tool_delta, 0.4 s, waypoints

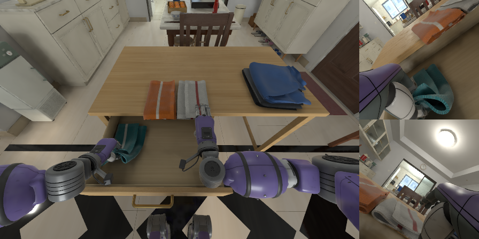R 76 424 296, 1 67 74, 0 -74 67, 96, tips 15 -12 123, 21 106 124, 4 106 126, -13 107 122. L -251 502 185, 0 99 13, 0 13 -99, 2, tips 16 -36 125, 21 -53 126, 9 -54 126, -13 -48 121. Base. Head 0 54. Camera 1214, 0 81 58, 100 0 0

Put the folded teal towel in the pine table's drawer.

R500500500t500501500i500500500m500500500r500500500 L500525521487500500498t505455474i497526486m496515492r500500501 B500500500
